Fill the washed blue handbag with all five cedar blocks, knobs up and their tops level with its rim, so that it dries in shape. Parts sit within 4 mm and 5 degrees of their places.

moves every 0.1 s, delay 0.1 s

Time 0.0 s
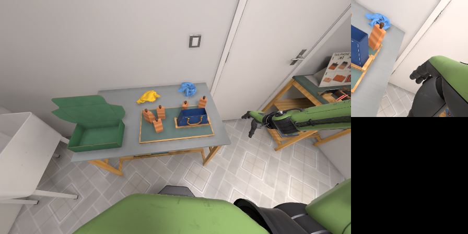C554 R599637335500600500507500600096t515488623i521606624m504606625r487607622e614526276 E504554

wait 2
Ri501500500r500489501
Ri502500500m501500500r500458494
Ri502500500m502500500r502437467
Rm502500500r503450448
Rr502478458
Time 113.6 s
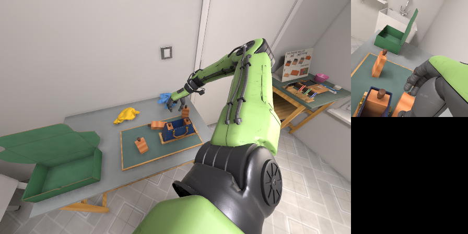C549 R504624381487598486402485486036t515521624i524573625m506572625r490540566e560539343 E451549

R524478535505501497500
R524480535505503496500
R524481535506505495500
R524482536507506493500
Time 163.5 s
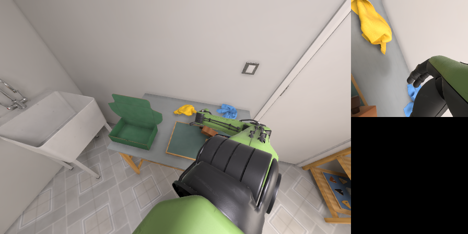C549 R563670394554584506506489599078t515500624i524593626m507593626r490540566e577602314 E451549

R505500491497519497500
R502500490496519498500
R499499488495519498500
R497499486494519498500
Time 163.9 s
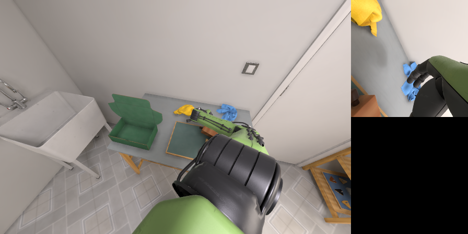C549 R565671390556582486533493594078t515500624i524593626m507593626r490540566e569608315 E451549

R495499486494516499500
R494499488494513499500
R495499492496508500500
hold
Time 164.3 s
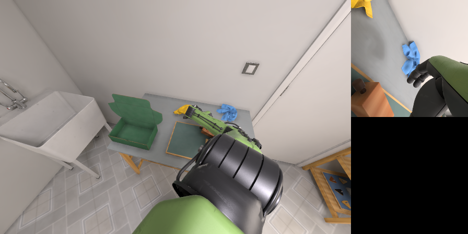C549 R563670384553579468553500585078t515500624i524593626m507593626r490540566e562611317 E451549

hold
hold
R501501500
R500508500e500506500
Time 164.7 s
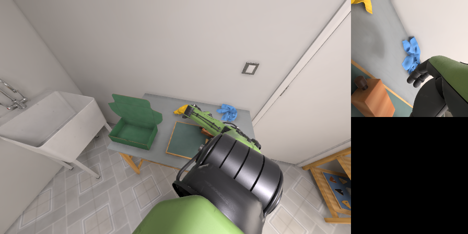C549 R562670383552578467554500584078t515500624i524593626m507593626r490540566e561611318 E451549

R500516500e500515499
R500524500e499521499
R500527501e499524499
R499526500e499524500
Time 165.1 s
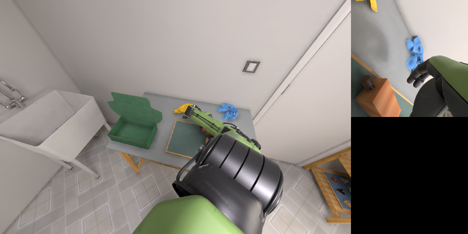C549 R563672383552579467554500584078t515500624i524593626m507593626r490540566e561613317 E451549

R499523500e500523500
R499522500e500523500
R499520500e501522500
R499513500e502517501
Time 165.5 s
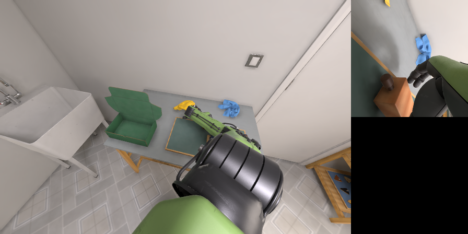C549 R562672383552579467554500584078t515500624i524593626m507593626r490540566e561612317 E451549

R500505500e501508501
hold
hold
hold
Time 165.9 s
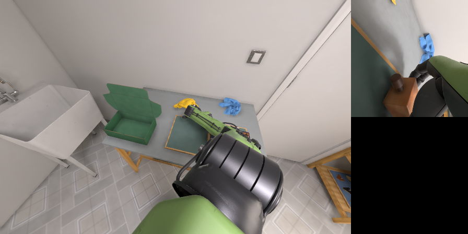C549 R562671383552579467554500584078t515500624i524593626m507593626r490540566e561611318 E451549

hold
R501501500t500506500i500496500m499495500
R502501501
Rt500506500i500496500m500495500
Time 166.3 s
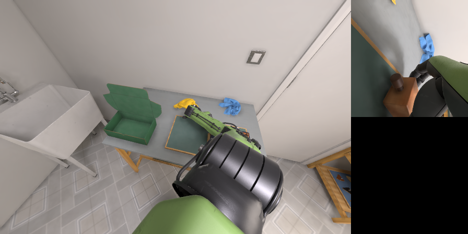C549 R563671383552579467554500584071t515504624i524590626m506590626r490540566e561611317 E451549

R500500500t500505500i500496500m500495500
Rt500505500i500496500m500495500
Rt500505500i500496500m500495500
Rt500505500i500496500m500495500
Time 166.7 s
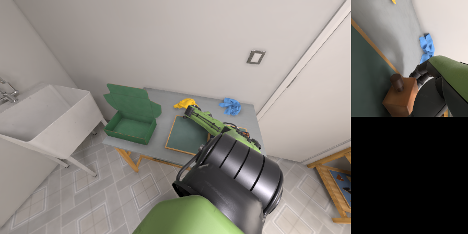C549 R563671384552579467554500584060t515510624i524586626m506584626r490540566e561611317 E451549

Rt500504500i500495500m500495500
Rt500504500i500495500m500495500
Rt500504500i500495500m500498500
Rt500499500i500495500m500500499
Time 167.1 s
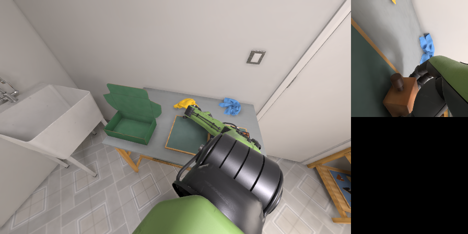C549 R563671383552579467554500584052t515513624i524580626m506580626r490540566e561611317 E451549

Rt500503500i500498500m500497499
Rt501514498i500495499m500492498r500500498
Rt502525496i499491499m500488498r500500497
Rt502527495i499489498m500488497
Rt502527495i499487498m500486497r500500497
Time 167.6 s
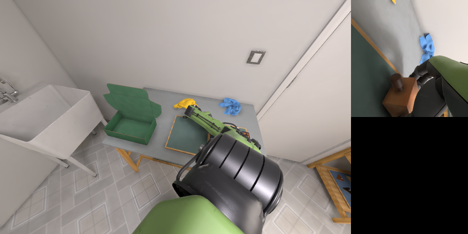C549 R563671383552579467554500584049t515515624i524579625m506579625r490540564e561611317 E451549

Ri499486498r500500497
hold
Rt502527494r500500497
hold
hold
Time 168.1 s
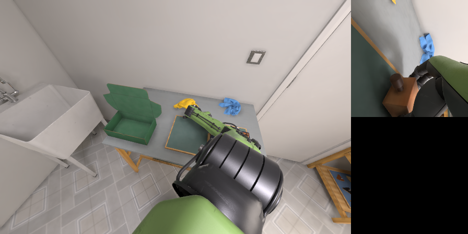C549 R563671383552579467554500584049t515515624i524578625m507578625r490540559e561611318 E451549

R500495500r500501498e501495500
R500487500e501487500
R500478500e501479500
R500473499r500501499e501476500
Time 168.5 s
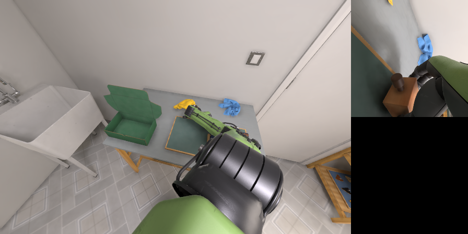C549 R563671383552579467554500584049t515515624i524578625m507578625r490541557e561611317 E451549

R500474499e501476500
R500479499e500478500
R500487500r500501499e500486500
hold
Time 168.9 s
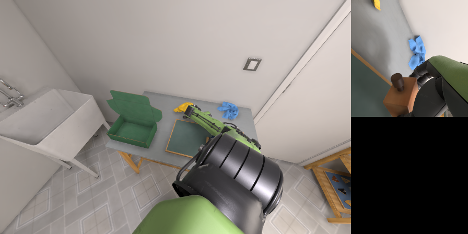C549 R563671384552579467554500584049t515515624i524578625m507578625r490542556e561611317 E451549

R500499500
hold
hold
hold
R496498501506495502500
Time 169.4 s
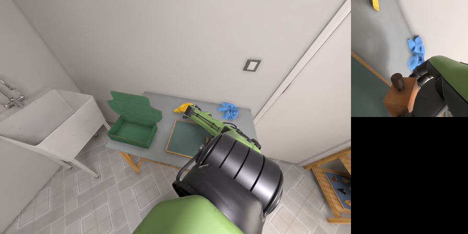C549 R563671383552579467554500584049t515515624i524578625m507578625r490543555e561611317 E451549

R491497502512491505500
R488496500515489507500
R487495498514489508500
R486494497513489509500
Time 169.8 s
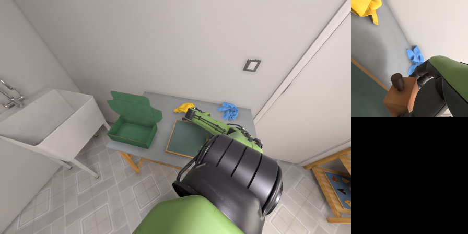C549 R559670385549586487543489590049t515515624i524578625m507578625r490543555e571608313 E451549

R486493497512489510500
R486492497511488511500
R487491498510488512500
R486491499508488512500
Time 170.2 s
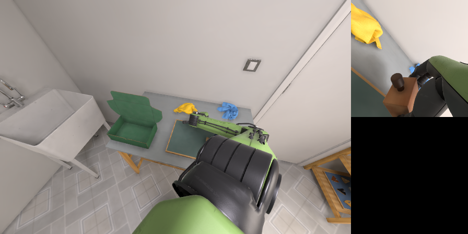C549 R553667384536593510530479593049t515515624i524578625m507578625r490543555e582598312 E451549

R485491501506488513500
R483492504505488515500
R482492507503489516500
R481493509501489516500
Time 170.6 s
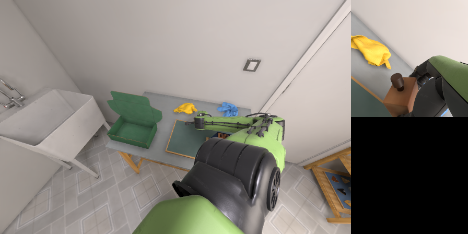C549 R546664386514596523518475595049t515515624i524578625m507578625r490543555e587583317 E451549

R479494510499489516500
R478495512497490516500
R479495513496491516500
R481496512495491516500
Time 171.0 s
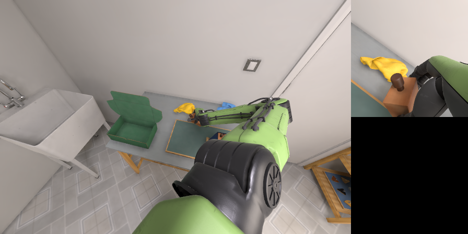C549 R535661391485597520508481598049t515515624i524578625m507578625r490543555e586573323 E451549

R483497510495492517500
R485498508494492517500
R488498505494493517500
R492499502494493517500
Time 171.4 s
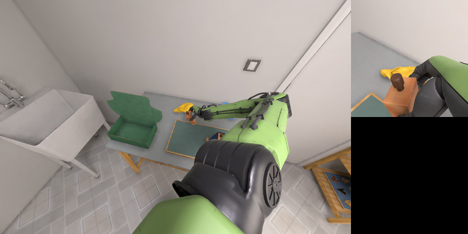C549 R528660394463592510501489599049t515515624i524578625m507578625r490543555e585572324 E451549

R495500499494494518500
R498502496494494518500
R501503493495494517500
R502502492496495516500
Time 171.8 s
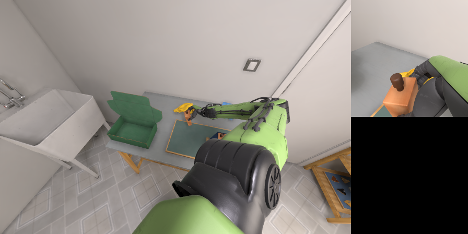C549 R526660393441580498494497600049t515515624i524578625m507578625r490543555e586579320 E451549

R502502492497496513500
R501501494498498508500
hold
hold
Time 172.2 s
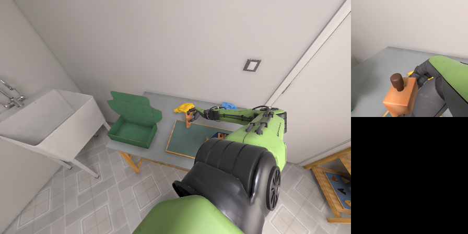C549 R526660390429570492489500599049t515515624i524578625m507578625r490543555e587583317 E451549

Ri499487498m499485496
hold
R500505499e500505500
R500513499e500513500
R499519500e500520500
